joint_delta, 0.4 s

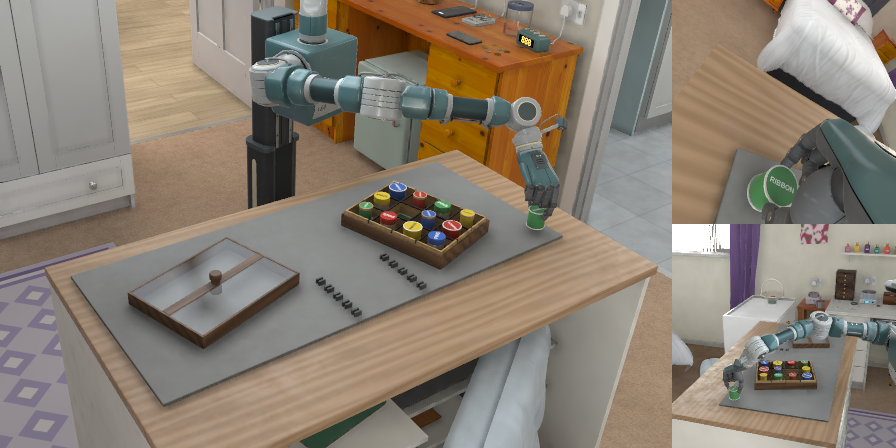R joints 100 -1 -108 43 -106 74 -103, 750 24 1012, 1 0 -100, 88 -47 1, 23, tips 15 20 124, 14 72 125, 7 44 65, -10 41 58, -21 40 53. Torso joints 676. Base. Camera 1402 -1500 1913, -54 66 -52, 75 66 4

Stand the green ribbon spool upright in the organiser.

R551593546661475588567485t502515497i502485497m500501498r500501498l500502498 T501 B500500500
